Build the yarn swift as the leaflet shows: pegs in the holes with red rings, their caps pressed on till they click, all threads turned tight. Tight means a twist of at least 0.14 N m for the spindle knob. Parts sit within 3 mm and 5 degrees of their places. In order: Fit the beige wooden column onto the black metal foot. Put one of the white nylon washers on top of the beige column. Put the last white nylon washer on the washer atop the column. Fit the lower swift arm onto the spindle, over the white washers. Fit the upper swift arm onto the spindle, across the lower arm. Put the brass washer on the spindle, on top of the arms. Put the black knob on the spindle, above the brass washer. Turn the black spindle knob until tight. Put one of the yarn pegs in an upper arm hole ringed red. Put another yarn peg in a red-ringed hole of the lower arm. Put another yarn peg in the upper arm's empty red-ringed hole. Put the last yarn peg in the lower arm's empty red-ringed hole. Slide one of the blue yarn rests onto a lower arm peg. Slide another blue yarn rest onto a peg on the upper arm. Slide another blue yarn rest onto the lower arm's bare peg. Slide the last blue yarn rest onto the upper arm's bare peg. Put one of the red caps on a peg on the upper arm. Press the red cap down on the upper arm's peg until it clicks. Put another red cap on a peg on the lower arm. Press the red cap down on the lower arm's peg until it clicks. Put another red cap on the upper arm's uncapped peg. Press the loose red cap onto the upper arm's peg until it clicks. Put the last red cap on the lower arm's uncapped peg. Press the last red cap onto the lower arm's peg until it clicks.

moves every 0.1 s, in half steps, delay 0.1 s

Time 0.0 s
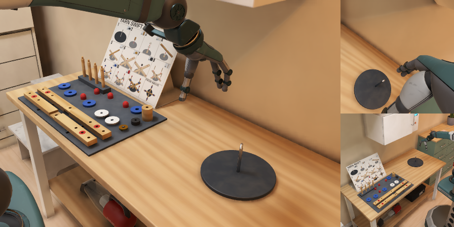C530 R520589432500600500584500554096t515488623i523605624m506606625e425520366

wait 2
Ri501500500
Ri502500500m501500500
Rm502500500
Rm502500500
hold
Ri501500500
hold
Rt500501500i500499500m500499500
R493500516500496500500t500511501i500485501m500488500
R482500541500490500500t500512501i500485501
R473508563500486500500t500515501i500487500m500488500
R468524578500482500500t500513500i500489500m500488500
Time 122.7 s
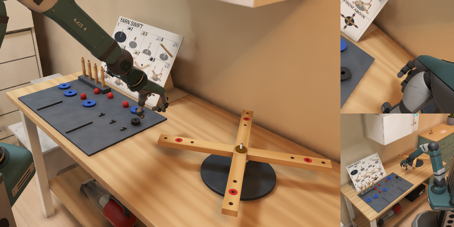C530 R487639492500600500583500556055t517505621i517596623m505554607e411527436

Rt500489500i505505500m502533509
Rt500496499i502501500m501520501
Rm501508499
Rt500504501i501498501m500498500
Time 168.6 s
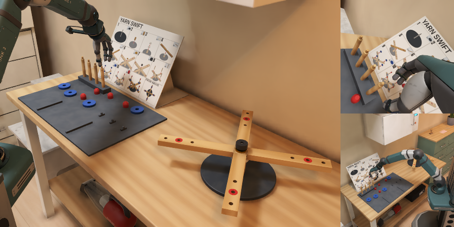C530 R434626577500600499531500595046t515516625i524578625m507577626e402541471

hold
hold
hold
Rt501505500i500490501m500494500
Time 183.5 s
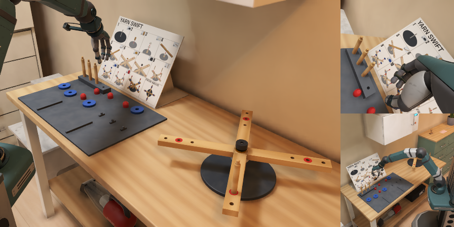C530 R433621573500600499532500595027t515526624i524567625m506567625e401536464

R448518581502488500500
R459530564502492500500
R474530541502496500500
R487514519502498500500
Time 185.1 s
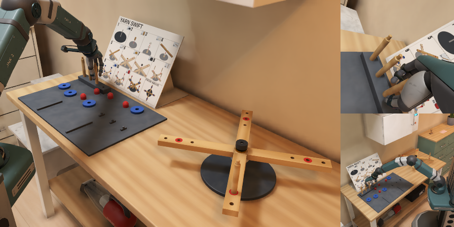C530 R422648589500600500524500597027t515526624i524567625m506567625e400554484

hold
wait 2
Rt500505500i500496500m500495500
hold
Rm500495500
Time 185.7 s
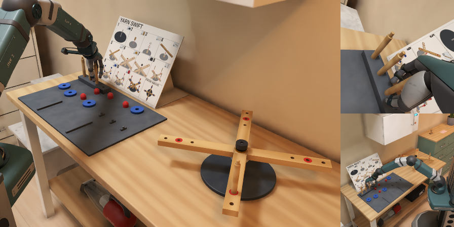C530 R422649589500600500524500597025t515527624i524567625m506566625e400555484

Rt500504500i500496500m500495500
Rm500495500
Rt500504500i500496500m500495500
Rt500504500i500496500m500495500
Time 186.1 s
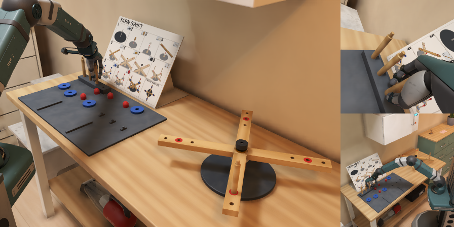C530 R422649589500600500524499597013t515532624i524562625m506559625e400555484

Rt500504500i500496500m500495500
Rt500504500i499496500m500495500
Rt500501499i499500500m500499499
Rt500505498i499499499m500499498
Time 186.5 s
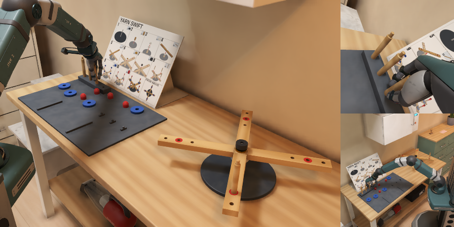C530 R422649589500600500524499597007t515535625i524558625m506555626e400555484

Rt501507498i499498499m500498498
R500490500
R500468500
R509452487500502500500t500505499i500496499
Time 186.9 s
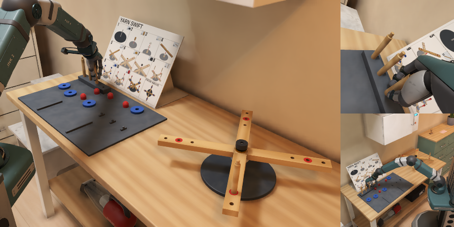C530 R422649589500600500524500597006t516536624i524559625m506555625e400555484

R524446463498506500500
R541452438500510500500
R554468421500514500500
R559482411498514500500
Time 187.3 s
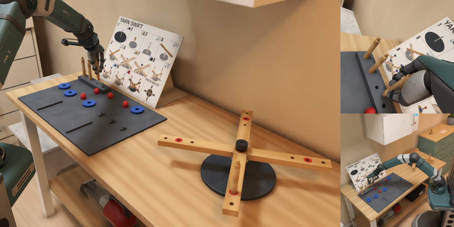C530 R426639584500600500527500596006t516536624i524558625m506555625e401546477

R561488409498516500500
R563490407498516500500
R563490407498516500500
R565490406498518500500
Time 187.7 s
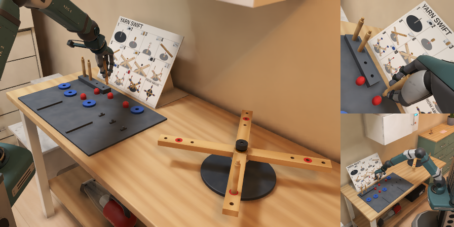C530 R440635563500600501539499592006t516536624i524558625m506555625e403537464

R565490406500518500500
R565490406500520500500
R565490406498520500500
R565490404498520500500
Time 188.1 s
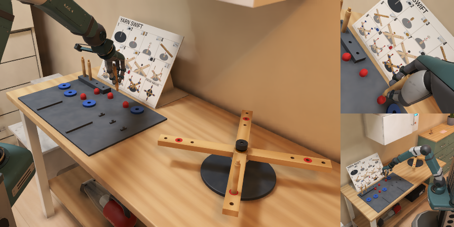C530 R452632543500600501551499586006t516536624i524558625m506555625e404530453

R567490404498522500500
R567490404498522500500
R567490404498522500500
R565490404498522500500
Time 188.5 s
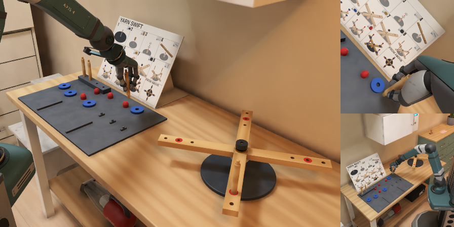C530 R464630525500600501563500578006t515536624i524558625m506555625e405526443

R567490404498524500500
R567490402500524500500
R567490402500524498500
R567490402500524500500
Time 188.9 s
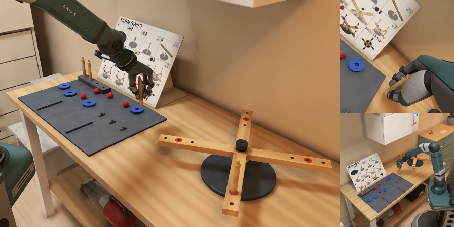C530 R477628506500600500575500566006t515536624i524558625m506555625e404524435

R567492402498526500500
R567492402498526500500
R567490400498524500500
R565492402498524498500
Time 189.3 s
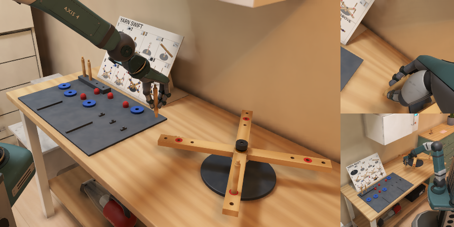C530 R492626483500600501587500549006t515536624i524558625m506555625e405524430

R563496405500524498500
R556504415500520500500
R544514432498516500500
R532518452498510500500t499506498m500499500
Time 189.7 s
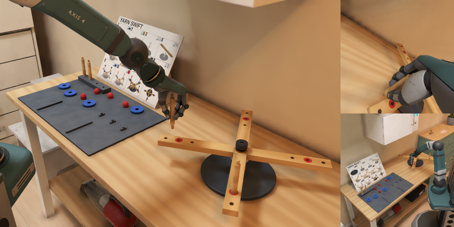C530 R503625467500600501594500535006t515536624i524558625m506555625e409524426

R515510475
R505502490500502498500
hold
hold
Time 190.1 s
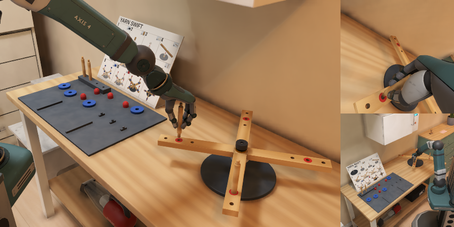C530 R508628459500600500596500529005t515536624i524558625m506555626e412525426

R500502496502504500500
R500502492504506498500
R500502492504506498500
R500502494502504500500
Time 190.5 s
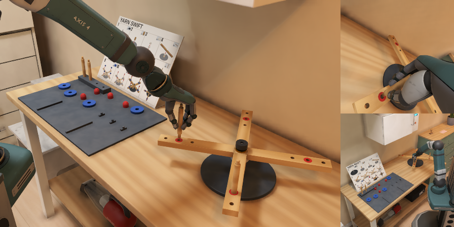C530 R508628458501600502596499526005t514536624i524558625m506555626e412525425

R500504496
R500504498500502500500t501505499m500497499
R500508498
R500514500
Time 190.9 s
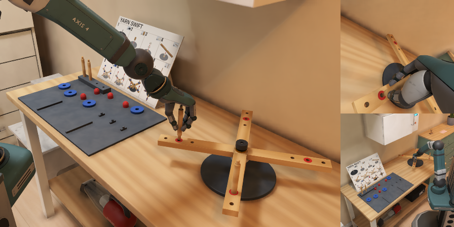C530 R508629457501600503597498524005t515536624i524558625m506555626e412525425

R500516500
R500516500
R500516500
R500516500
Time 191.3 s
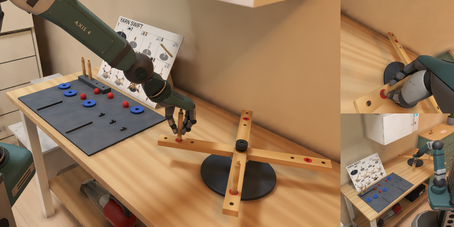C530 R508632457501600503597498524005t515536624i524558625m506555626e414526426

R500510500
hold
hold
R497500488500502500500
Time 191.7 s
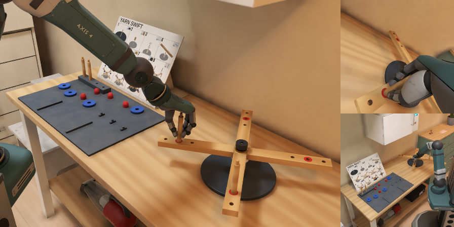C530 R508634457501600503597498524005t515536624i524558625m506555626e415526426

R495500476500506500500
R494500466500508500500
R496500462500508500500
R498500458500508500500
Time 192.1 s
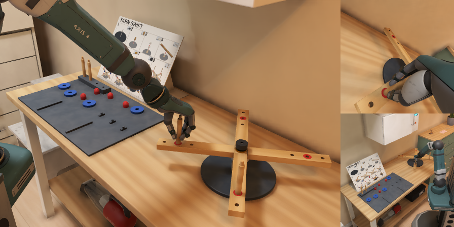C530 R507634453501600503598498521005t515536624i524558625m506555626e413525425

R500500454500510500500
R501500450500510500500
R503500448500510500500
R507500446500512500500
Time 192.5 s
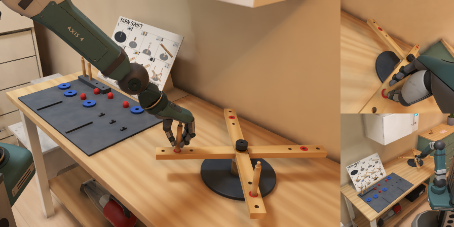C530 R507634443501600503599498514005t515536624i524558625m506555626e412525422

R511500445500512500500
R515500445500512500500
R517500447500512500500
R519502449498510500500
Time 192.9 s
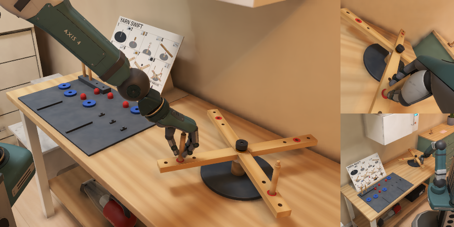C530 R509634432502600503600498505005t515536624i524558625m506555626e412525420

R521502451498510500500
R524500455500510500500t502506498m500498499
R524500459500510498500
R524500463500508498500
